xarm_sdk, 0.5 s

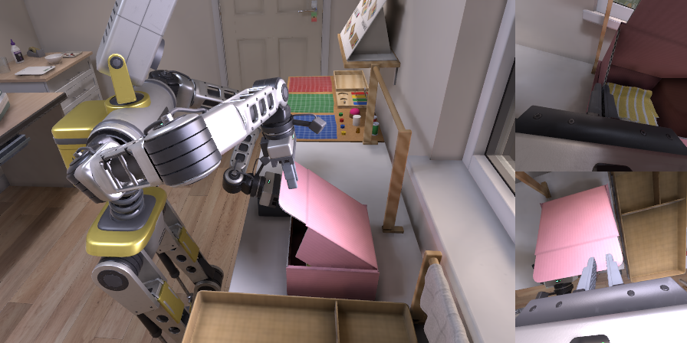R 423 -106 325, 20 -2 -98, -6 -100 1, 19. L 454 74 140, 97 -5 -26, -4 -100 3, 2. Base. Camera 418 -803 810, -9 83 -55, 100 6 -6
right.set_servo_cartesian([423.0, -106.5, 325.5, 179.5, -11.9, -3.6])
right.set_gripper_position(143)
left.set_servo_cartesian([453.8, 73.9, 140.3, 173.7, -75.0, 3.7])
left.set_gripper_position(16)
base.move(0.0, 0.0, 0.0)

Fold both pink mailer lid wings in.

right.set_servo_cartesian([423.7, -71.5, 298.0, 179.9, -8.7, -3.7])
left.set_servo_cartesian([453.9, 74.9, 136.6, 173.9, -75.6, 3.5])
left.set_gripper_position(24)
base.move(0.3, 0.0, 0.0)
